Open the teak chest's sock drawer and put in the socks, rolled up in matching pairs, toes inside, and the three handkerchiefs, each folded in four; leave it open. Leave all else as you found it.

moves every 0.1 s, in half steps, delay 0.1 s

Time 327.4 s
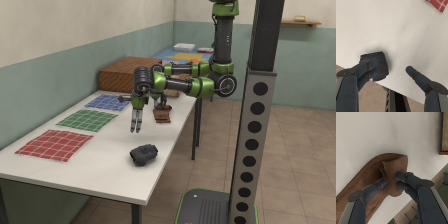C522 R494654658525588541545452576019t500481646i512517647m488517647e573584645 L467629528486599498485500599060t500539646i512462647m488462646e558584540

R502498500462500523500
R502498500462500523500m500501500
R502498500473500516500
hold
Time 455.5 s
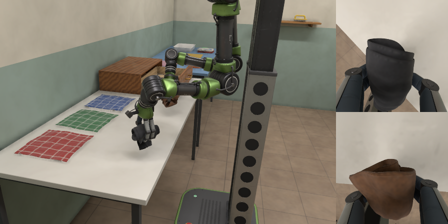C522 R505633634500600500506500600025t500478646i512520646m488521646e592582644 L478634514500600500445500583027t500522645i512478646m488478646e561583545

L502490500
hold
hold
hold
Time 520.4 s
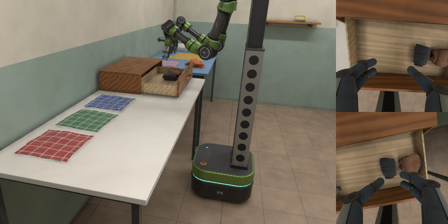C522 R511600821486599506534499594034t500474645i512525646m488525646e600583814 L500602777490599503527500596064t500541646i512460647m488460647e568580717

R458496391497494497500t500503500i500498500m500498500 L459486370500496506500t500495500i500505500m500505500
R460496390497492497500t500500501i500500501m500501500 L459490370501496504500t500495500i500505500m500505500
R460496390499492496500i500499500m500499500 L459490370501496504500t500495500i500505500m500505500
R460498390500492498500t500499500 L459492370t500495500i500505500m500506500
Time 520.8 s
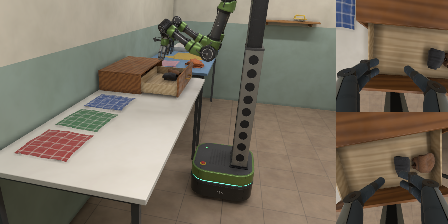C522 R503599803487599505530499595031t500476646i512524647m488525646e594581812 L492600755487599504525500597052t500535646i512465647m488466647e569581710

R460498390498494499500 L459494370499498504500t500495500i500505500m500506500
R463498392498494499500m500499501 L458496372499498504500t500495500i500505500m500506500
R464498398498494499500m500499500 L460496380499498504500t500494500i500505500m500506500
R469498407498494499500m500499500 L465496391499498504500t500494500i500505500m500505500
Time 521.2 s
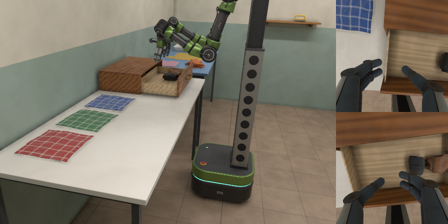C522 R497599785489599504527499596031t500475645i512523646m488524647e587579807 L485599734485599504524499597041t500529646i512471647m488473647e568581705

R475498424498494499500 L470496413i500505500
R482498443 L479498433499498502500t500497499i500502499m500503499
R490498467 L488500462t500499500i500503500m500501500
R497498486
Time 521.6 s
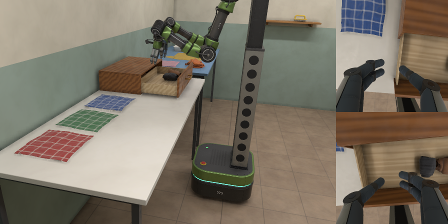C522 R492599772490599503524499597031t500475645i512523646m488523646e581577803 L480599719483598504523500597031t500524645i512475646m488477647e564581702

hold
hold
L502498501
hold
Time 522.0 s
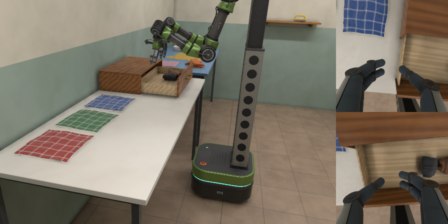C522 R492599771490599503524500597031t500475645i512523646m488523646e580576802 L479599718483598504523500597030t500524646i512477647m488477647e564580701

hold
hold
hold
R505498503 L503496503
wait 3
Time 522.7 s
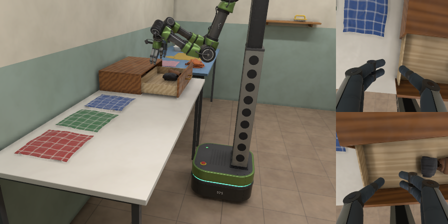C522 R492599771490599503524500597031t500475645i512523646m488523646e580577802 L479599718483598504523500597030t500524646i512477647m488477647e563580701

hold
B500502500
B502510500
B504520501
B507531501
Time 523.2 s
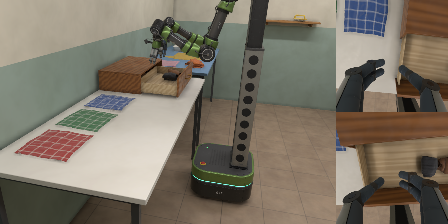C522 R491599770490599502524500597031t500475645i512523646m488523646e580577801 L479598717483598503523501597030t500524646i512477647m488477647e563580700

B508541501
B510550501
L500502492 B511556502
B512560502
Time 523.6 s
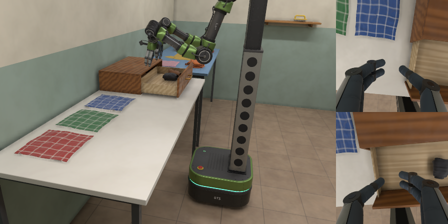C522 R483599752490599503523500597031t500475645i512523646m488523646e572577786 L470599699483598504523500597030t500524646i512477647m488477647e556580685

B512562502
B512562501
B512560502
B512557502
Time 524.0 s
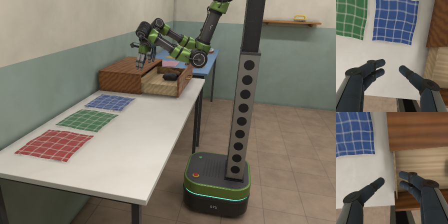C522 R472599727490599503523500597031t500475645i512523646m488523646e561577762 L460599673483598504522500598030t500524646i512477647m488477647e545580661

B511551502
B509544501
B507536501
B505526501
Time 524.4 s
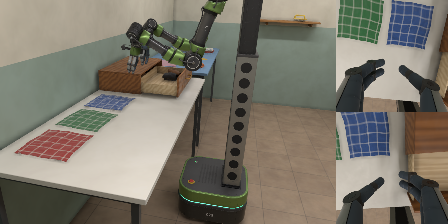C522 R462599707490599503522499597031t500475645i512523646m488523646e551577742 L450599653483598504522500598030t500524646i512477647m488477647e536580640

B503515500
hold
hold
hold
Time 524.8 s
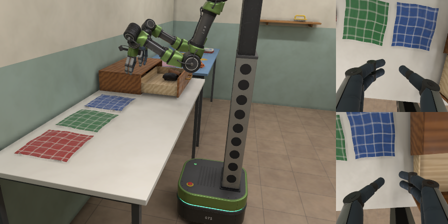C522 R460599702490599503522500597031t500475645i512523646m488523646e548577735 L449599648483598504522500598030t500524646i512477647m488477647e533580633

hold
hold
hold
hold
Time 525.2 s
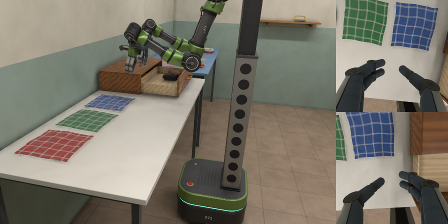C522 R460599703490599503522500597031t500475645i512523646m488523646e548577735 L449599649483598503522500598030t500524646i512477647m488477647e533580634

hold
hold
R495510505 L496510507500500498500
R486526503500500498500 L486524509499500496500
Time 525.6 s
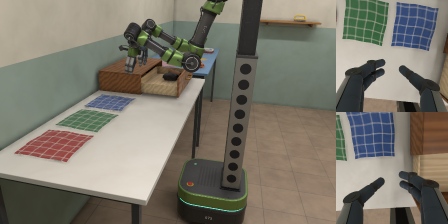C522 R460599702490599503522500597031t500475645i512523646m488523646e548577735 L449599649483598504522500598030t500524646i512477647m488477647e533580633

R472548504499500494500 L471546515499502494500
R464564504498500492500 L461564519498502492500
R459582508498502490500 L456580523497502488500
R457592508496502491500 L455590525497502488500
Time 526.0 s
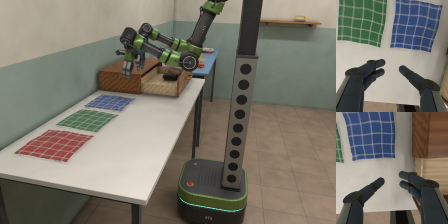C522 R455607703493600502522499597031t500475645i512523646m488523646e546575735 L444607651487599503522500597030t500524646i512477647m488477647e530579634

R459600508496502491500 L458598524497502486500
R463602507496500493500 L462604521497502488500
R469604507499500494500 L467606518496502491500
R475604506 L471608517496500493500
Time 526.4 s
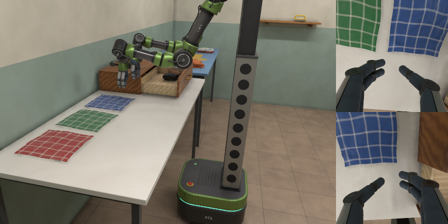C522 R448624704499600500523500597031t500475645i512523646m488523646e539572735 L436624655495600501523500597030t500524646i512477647m488477647e522577635

R481600505 L477602514497500495500
R484592504 L484592510499500496500
R489574505 L489576507500500498500
R495556503 L495556505500500498500
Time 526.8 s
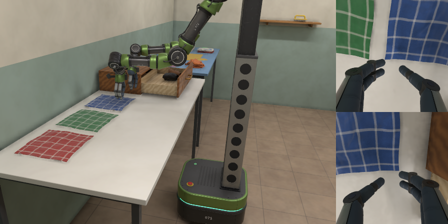C522 R444641704500600500523500597031t500475645i512523646m488523646e533569734 L432641657499600500524500597030t500524646i512477647m488477647e515573636

R499532502 L499534504
hold
hold
hold
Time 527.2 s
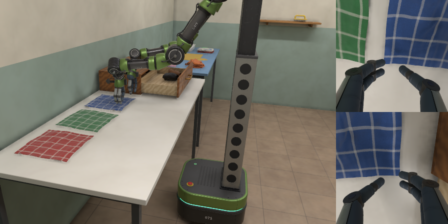C522 R444647705500600500523500597031t500475645i512523646m488523646e530567734 L431647657500600500524500597030t500524646i512477647m488477647e512572637

hold
hold
R502506500 L502506500
R502514500 L502514501
R502526500 L502526501
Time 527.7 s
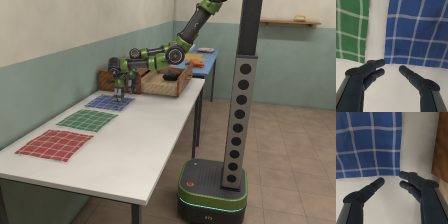C522 R443647705500600500523500597031t500475645i512523646m488523646e530567734 L431647657500600500524500597030t500524646i512477647m488477647e512572637

R502534500 L505534503
R502540500 L505538503
R503542497 L505540503
R501534498 L504534501
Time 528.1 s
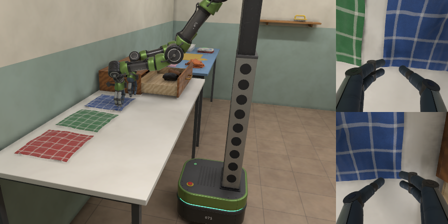C522 R443653704500600500523500597031t500475645i512523646m488523646e527564734 L432653658500600500523500597030t500524646i512477647m488477647e510571637

R504528499 L504528501
L504514501
R504506501
hold
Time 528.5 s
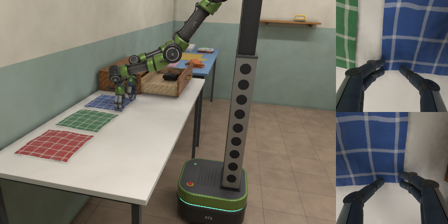C522 R443658704500600500523500597031t500475645i512523646m488523646e523561733 L432658658500600500523500597030t500524646i512477647m488477647e508569637

hold
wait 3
R504496501
hold
hold
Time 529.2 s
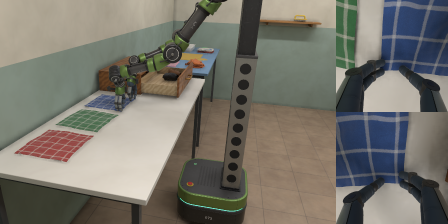C522 R443658704500600500523500597031t500475645i512523646m488523646e523561733 L432658658500600500523500597030t500524646i512477647m488477647e508569637

hold
hold
L502500501
R504498501
R504500501 L502500501
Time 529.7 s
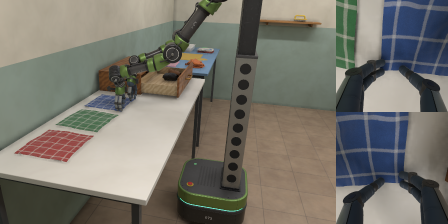C522 R443658704500600500523500597031t500475645i512523646m488523646e523561733 L432658658500600500523500597030t500524646i512477647m488477647e508569637

L502500501
R502500501
R502500501t500504500i500496500m500496500 L502500501t500495500i500504500m500505500
R502500500t500505500i500495500m500495500 L505500503i500505500m500506500
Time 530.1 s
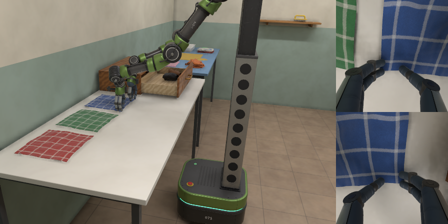C522 R443659704500600500523500597031t500475645i512523646m488523646e523561733 L432659658500600500523500597030t500524646i512477647m488477647e508569637

R503500495 L505500505t500494500i500505500
Rt500505500i500495500m500495500 L506500507t500494500i500505500m500506500
R503500493t500505500i500495500m500495500 L504500507t500494500i500505500m500506500
R503500493t500505500i500495500m500495500 L504500507t500494500i500505500m500506500
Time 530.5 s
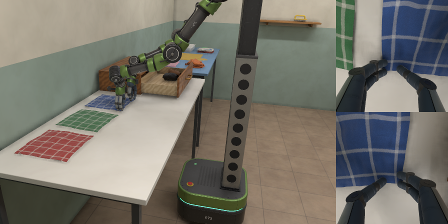C522 R443659703500600500523500597021t500480645i512518647m488518646e522560732 L432659659500600500523500597018t500518646i512483647m488483647e508569637

R503500493t500505500i500495500m500495500 L504500507t500493499i500505500m500506499
R503500495t500505500i500495500m500495500 L504500507t500493499i500505500m500506499
R503498495t500505500i500495500m500495500 L504500507t500493499i500505500m500506500
R503498493t500505500i500495500m500495500 L504500507i500505500m500505500
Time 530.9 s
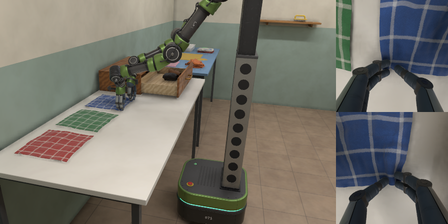C522 R443659702500600500523500597010t500485646i512512647m488512647e520559732 L432659660500600500523500597007t500513646i512488647m488490646e508569638

R503500493t500505500i500495500m500495500 L504500507t500494500i500505500m500505500
R503500493t500506500i500494500m500495500 L504500507t500499500i500506500m500506500
R503500493t500506500m500495500 L504500509i500506500
R504500493t500502499i500498499m500495500 L504500509t500501499i500506499m500506499
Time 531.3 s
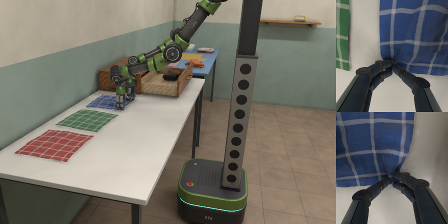C522 R442659701500600500523500597003t500489646i512510648m488507647e519557731 L433659661500600500523500597000t500510646i512493647m488495647e509569638

R504498493m500494500 L504500509i500507499m500504499
Rt500504498i500495498m500499499 Lt500494497i500503498m500503498
Rt500509497i500492497m500497498 L503500503t500489496i500505497m500505497
Rt500513495i500489496m500494496 Lt500486495i500507496m500507496
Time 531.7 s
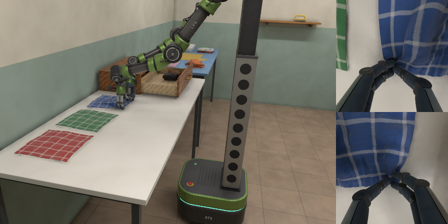C522 R442659700500600500523500597001t500489646i512511648m488504647e519557730 L433659662500600500523500597000t500510645i512497647m488498646e509570639

Rt500513494i500487495m500492496 Lt500488495
Rt500511495
Ri500492497
hold
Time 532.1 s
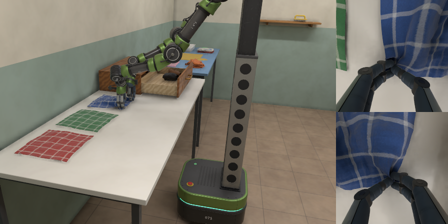C522 R442659700500600500523500597000t500493645i512506646m488504646e519557730 L433659662500600500523500597000t500506644i512496647m488499645e509570639

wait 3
R504494501 L504496501
R504490501 L504492501
R506484501 L506486501
R506480501498502500500 L506480501
R508478500 L506476501
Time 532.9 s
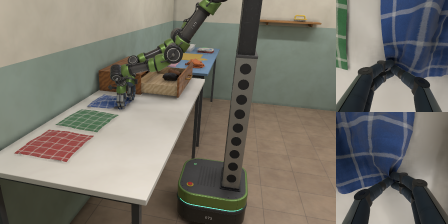C522 R442657699500600500523500597000t500493645i512506646m488504646e521558730 L433658662500600500523500597000t500506644i512496647m488499645e510570639

R508476500 L506476499
R508478500 L506480499
R506482501 L504484499
L504490501
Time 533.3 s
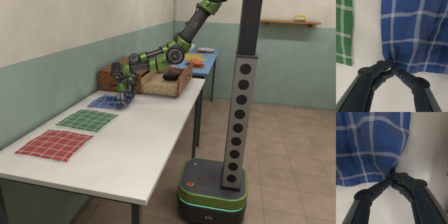C522 R443654699500600499524501597000t500493645i512506646m488504646e525563731 L434654662500600500523500597000t500506644i512496647m488499645e512572638

hold
hold
hold
R507488503 L505488497
R511478504 L509478494
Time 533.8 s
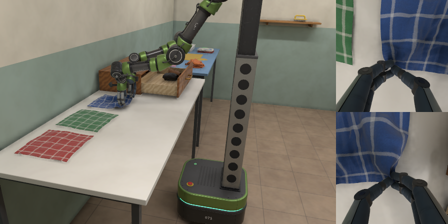C522 R443653699500600500524501597000t500493645i512506646m488504646e526563731 L434653662500600500523500597000t500506644i512496647m488499645e513572638

R518462506 L514462489500500502500
R524452507500500502500 L517452486
R529440508 L523440484500500502500
R532434507 L527434483501500504500
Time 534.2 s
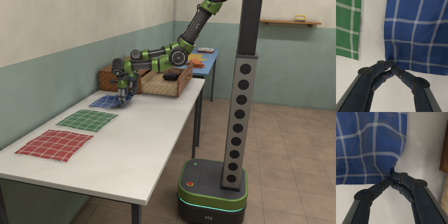C522 R446647700499600500524501597000t500493645i512506646m488504646e532568732 L436648660499600500523500597000t500506644i512496647m488499645e517574637

R534430504501500504500 L531430484501500504500
R537430502501500506500 L533430484501500506500
R539430499502500508500 L536430486502500508500i500506497
R541432499502500510500 L538432487502500508500
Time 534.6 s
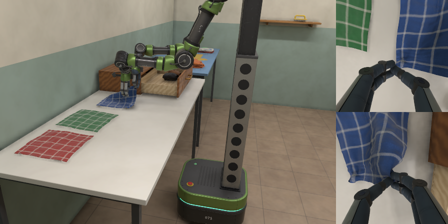C522 R451636701497600500524501597000t500493645i512506646m488504646e541573734 L441636657496600501524500597000t500505644i512498646m488499645e524578636

R542432496502500510500 L540432488502500510500
R542434496502500510500 L540432488502500508500m500505497
R544434494504500507500 L542434488502500508500
R544436494504500507500 L542434488502500508500
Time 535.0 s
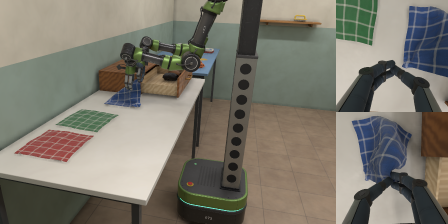C522 R458625700491600501524501597000t500493645i512506646m488504646e550577735 L447625655491600502524500597000t500505644i512498646m488499645e533580635

R545436491502500508500 L544436488502500510500t500498500i500501500m500501500
R547438491502500510500 L546436487502500510500t500500501i500499500m500500501
R549438491503500512500 L549438489502500510500
R549438491503500512500 L551440488503500512500t500499499i500501499m500501499
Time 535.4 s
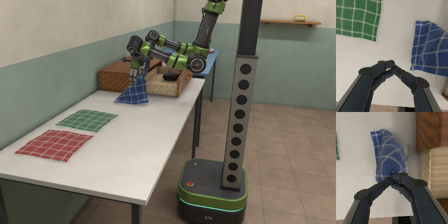C522 R465614698486599503524501597000t500493645i512506646m488504646e557580735 L454614653485599503523500597000t500506645i512497646m488497646e541582635

R553440490503500512500 L551440488503500512500t500498499m500501499
R553442490503500512500 L553442488503500512500
R551448490503500512500 L551446490503500512500
R547454491502500510500 L547452491503500512500
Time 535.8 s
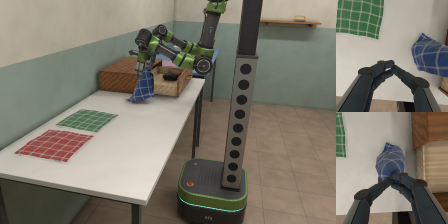C522 R473604697478598505524501597000t500493645i512506646m488504646e565582736 L462604650478597505524500597000t500506645i512497646m488497646e549583634

R539462493502500508500 L539462491502500508500
R530470495501500506500 L531472493501500506500
R518482498501500504500 L519482495
hold
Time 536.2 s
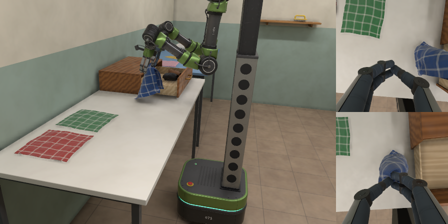C522 R479598696474596506524501597000t500493645i512506646m488504646e570583737 L468598649473596506523500597000t500506645i512497646m488497646e555584634

hold
hold
hold
hold
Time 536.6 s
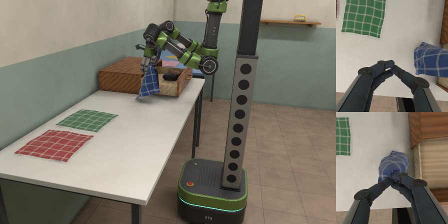C522 R479598695474596506524501597000t500493645i512506646m488504646e570583737 L468598649473596506523500597000t500506645i512497646m488497646e556584634

L502498501
R502500500
hold
hold
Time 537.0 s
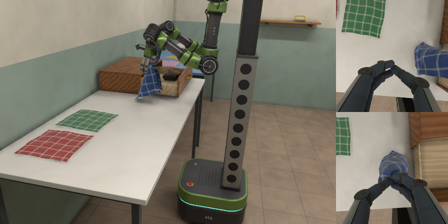C522 R479598695474596506524501597000t500493645i512506646m488504646e570583737 L468598649473596506523500597000t500506645i512497646m488497646e556584634

hold
hold
hold
hold
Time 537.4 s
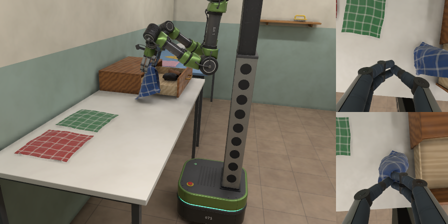C522 R479598695474596506524501597000t500493645i512506646m488504646e570583737 L468598649473596506523500597000t500506645i512497646m488497646e556584634

hold
hold
hold
hold
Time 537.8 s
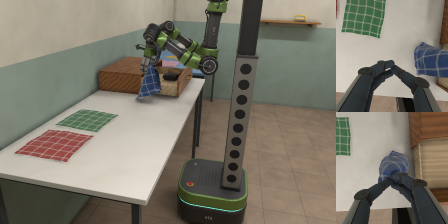C522 R479598695474596506524501597000t500493645i512506646m488504646e570583737 L468598649473596506523500597000t500506645i512497646m488497646e556584634

R496494493500496500500 L497500488500498500500
R488490482500494498500 L492502473500496500500
R477482471501488496500 L483506453500492500500t500501500i500499500m500499500
R468478458501484494500 L477512438500490500500t500503500i500496500m500496500
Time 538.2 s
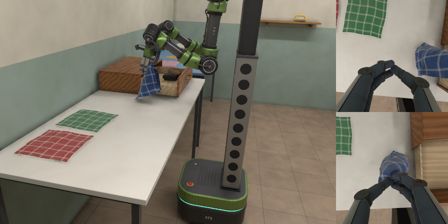C522 R478597694474596505522501598000t500493645i512506646m488504646e569583736 L467598646473596506522500598000t500506645i512497646m488497646e555584634

R459476448498480492500 L474518422500486502500t500509501i500490501m500490501
R454476443498478492500 L473520412500486502500t500505501i500494501m500494501
R451478440498476490500 L474522405500484502500t500509501i500490501m500490501
R451480438498474490500 L475524403498484500500t500503500i500496500m500495500
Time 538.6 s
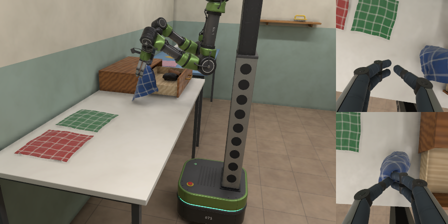C522 R471593685478598502511500599000t500493645i512506646m488504646e558580731 L463601633472596505515499599006t500512645i512490647m488490647e552584633

R450486436498474490500 L477528403498484499500t500508500i500492500m500491500
R448490436500474492500 L480528404497484497500t500503500i500497500m500497500
R448494436500472492500 L484532405499482494500t500509500i500491500m500491500
R449496438500472492500 L486536407498482492500t500503500i500496500m500497500
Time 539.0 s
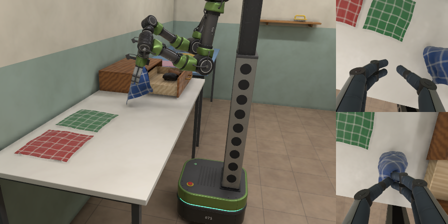C522 R462592674484599499496500600000t500493645i512506646m488504646e544573725 L458606617473596502506500600019t500519646i512483647m488483647e548583630

R451496442500474492500 L492540414500482492500t500509500i500490500m500490500
R455496447501476494500 L494538423498484492500t500503500i500497500m500497500
R465496457499480496500 L498532439499486494500t500507500i500493500m500492500
R474498469499486496500 L500524455499490496500
